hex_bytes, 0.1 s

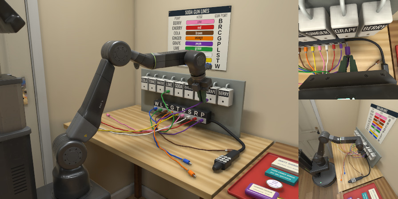R 271 299 1199, 26 93 27, 72 0 -69, 8. Base. Camera 501, 0 24 97, 100 -1 0

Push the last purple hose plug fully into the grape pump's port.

84580182D80C7D7807FEE800800800
